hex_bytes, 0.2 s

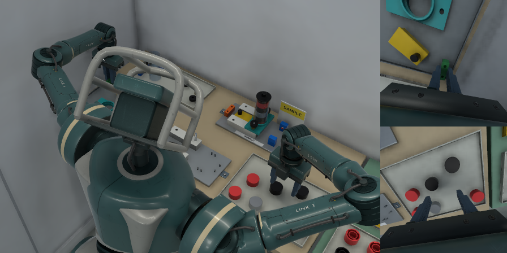R 288 1112 823, 0 100 -1, 76 0 -65, 62. L -291 1156 1352, -2 100 1, -86 -2 51, 15. Base. Camera 1192, 1 72 69, 100 -1 0

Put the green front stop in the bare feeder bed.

8008008008008008006EE8287776E0800800800ED6800800800
